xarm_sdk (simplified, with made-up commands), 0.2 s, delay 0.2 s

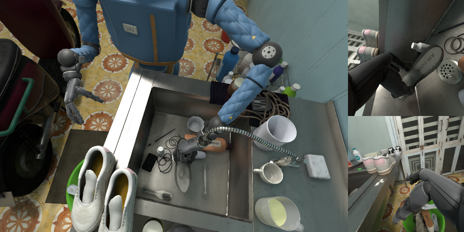R 551 -119 246, 29 70 -66, 95 -29 10, 96, tips 17 -13 122, 29 106 124, 6 107 125, -18 107 121. L 650 297 124, 60 3 -80, -24 96 -15, 30, tips 17 -16 123, 26 -78 125, 6 -45 63, -14 -43 56. Camera 813 242 871, -44 -3 -90, -19 98 6
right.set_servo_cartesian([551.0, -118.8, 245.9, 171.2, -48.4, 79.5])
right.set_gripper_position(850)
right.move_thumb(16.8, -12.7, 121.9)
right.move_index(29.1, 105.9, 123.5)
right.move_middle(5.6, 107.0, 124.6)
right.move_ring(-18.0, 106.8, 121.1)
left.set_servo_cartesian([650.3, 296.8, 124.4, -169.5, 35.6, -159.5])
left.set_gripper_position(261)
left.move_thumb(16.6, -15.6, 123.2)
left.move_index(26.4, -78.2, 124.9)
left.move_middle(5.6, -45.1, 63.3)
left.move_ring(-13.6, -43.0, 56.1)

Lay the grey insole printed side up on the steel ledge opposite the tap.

right.set_servo_cartesian([551.1, -118.7, 246.0, 171.2, -48.4, 79.5])
left.set_servo_cartesian([600.5, 245.2, 193.5, -164.8, 35.3, -160.0])
left.set_gripper_position(130)
left.move_thumb(16.8, -20.7, 123.2)
left.move_index(25.7, -73.4, 124.9)
left.move_middle(5.6, -45.2, 63.2)
left.move_ring(-13.5, -43.0, 56.0)
